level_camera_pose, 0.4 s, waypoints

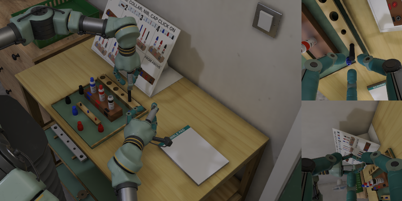R 0 860 775, 27 16 95, -52 85 1, 39, tips 0 -28 146, 24 14 147, -24 14 147. L -76 934 984, 0 100 0, 75 0 66, 25, tips 0 20 147, 18 -10 147, -18 -10 146. Base. Camera 1065, 0 72 69, 100 -1 0
R500715444527516595448585501039t500500500i500500500m500500500 L481733496500600500575500566025t500500500i500500500m500500500 B500500500

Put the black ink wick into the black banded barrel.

L481739496500600500575500566024i500501500m501501500
